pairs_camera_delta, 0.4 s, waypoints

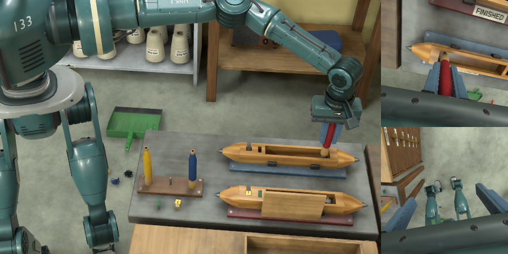R -431 63 1010, 0 71 71, -98 14 -14, 110. L 345 27 1360, 0 71 71, -100 -6 6, 18. Base. Camera 1083, 0 -71 -71

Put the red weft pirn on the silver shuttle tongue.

R: position x=+2 y=+0 z=-1 rotation rx=+0.0 ry=-0.1 rz=+0.1 | L: position x=+2 y=-4 z=-3 rotation rx=+0.0 ry=+0.2 rz=-0.2 grip=-18 | base forward=+0 left=+0 turn_left=+0.0
